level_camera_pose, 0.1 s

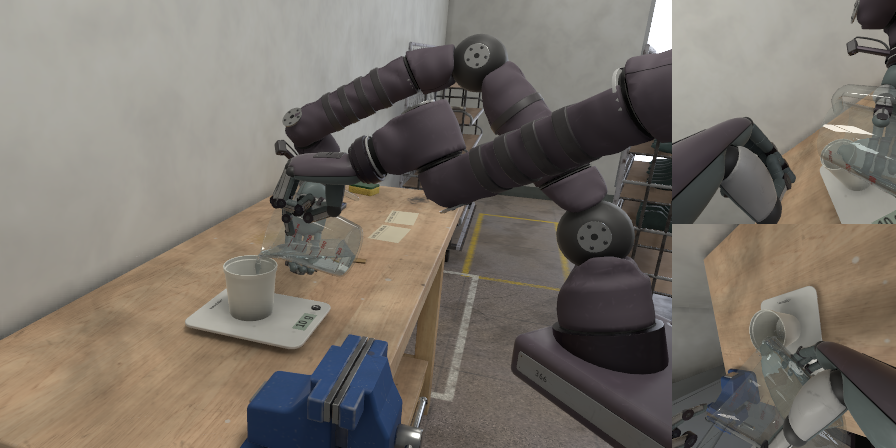R -32 306 872, 27 11 -96, -43 90 -1, 114, tips 15 -24 138, 21 111 140, 4 109 141, -13 106 136, -28 104 121. L -58 250 744, -40 91 12, 87 42 -27, 0, tips 22 -47 90, 16 -42 141, 6 -35 80, -9 -32 70, -22 -31 63. Camera 466, 1 31 95, 100 -3 0
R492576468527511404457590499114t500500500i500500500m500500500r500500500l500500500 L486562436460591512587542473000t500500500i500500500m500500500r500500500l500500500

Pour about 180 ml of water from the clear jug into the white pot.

R492576468527511404461592499103t501526507i500473503m500485500r500494500l500501500
